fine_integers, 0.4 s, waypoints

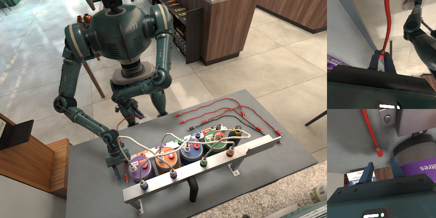R 590 -196 49, 70 1 -72, -2 100 0, 46. L 235 -39 27, 21 44 -87, -90 45 1, 16. Base. Camera 929 -5 868, -63 11 -76, 29 95 -10
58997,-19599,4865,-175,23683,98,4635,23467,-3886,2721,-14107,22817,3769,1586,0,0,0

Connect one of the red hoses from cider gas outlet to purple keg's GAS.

58847,-19618,3672,-71,23684,56,2835,23473,-3882,2720,-14125,22792,3783,0,25,4,2
